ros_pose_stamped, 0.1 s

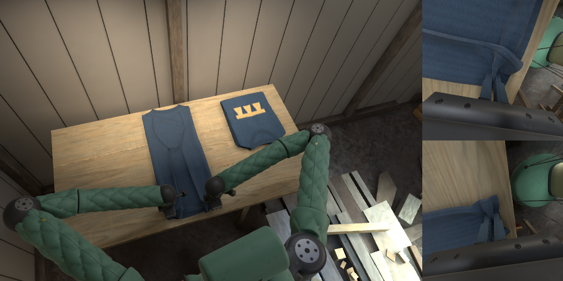R 463 -88 18, 0 0 -100, -100 5 0, 7. L 495 116 17, 0 0 -100, -100 5 0, 6. Base. Camera 11 166 1430, 48 -23 -85, -35 -94 5
right_pose: {position: {x: 0.4626, y: -0.0883, z: 0.0180}, orientation: {x: 0.690, y: -0.724, z: 0.001, w: 0.002}}
right_gripper: {position: 0.0072}
left_pose: {position: {x: 0.4949, y: 0.1162, z: 0.0165}, orientation: {x: 0.688, y: -0.725, z: -0.001, w: 0.003}}
left_gripper: {position: 0.0060}
base: {forward: 0.0000, left: 0.0000, turn_left: 0.000}

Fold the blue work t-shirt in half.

right_pose: {position: {x: 0.4625, y: -0.0884, z: 0.0172}, orientation: {x: 0.689, y: -0.725, z: 0.000, w: 0.002}}
right_gripper: {position: 0.0059}
left_pose: {position: {x: 0.4967, y: 0.1164, z: 0.0134}, orientation: {x: 0.688, y: -0.725, z: 0.003, w: 0.002}}
